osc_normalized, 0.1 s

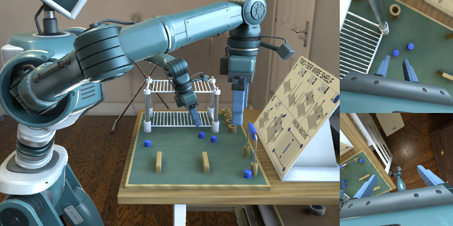R 501 -304 303, 0 0 -100, -26 -97 0, 110. L 452 240 80, 35 6 -94, 17 -99 0, 36. Base. Camera 344 -1112 573, 1 95 -32, 100 -1 0

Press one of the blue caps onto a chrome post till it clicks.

[0.000, 0.000, 0.000, 0.000, 0.000, 0.000, -1.00, 0.007, 0.005, -0.008, 0.000, 0.000, 0.000, 0.34, 0.000, 0.000, 0.000]
